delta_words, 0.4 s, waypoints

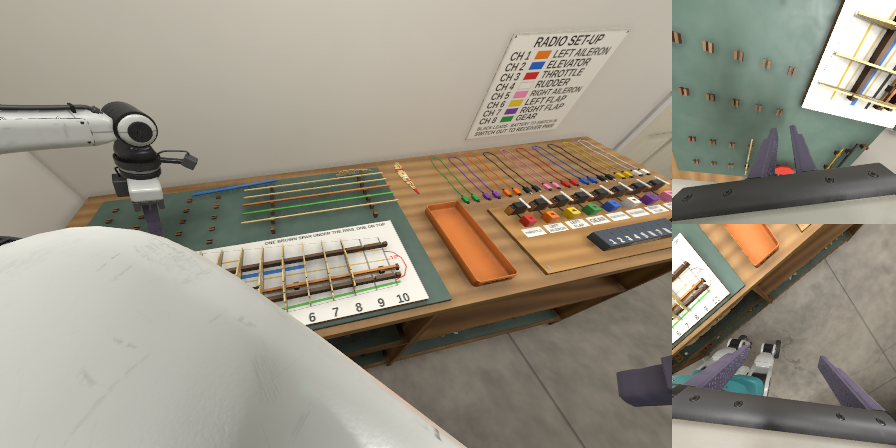R 314 234 -18, 0 100 0, 83 0 -56, 128. L -433 423 338, -28 94 -20, 58 0 -81, 22. Base. Head 34 49. Camera 503, 0 75 66, 100 0 0

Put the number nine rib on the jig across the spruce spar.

R right 0 L left 163 down 13 away 21 cw 24 B500500500
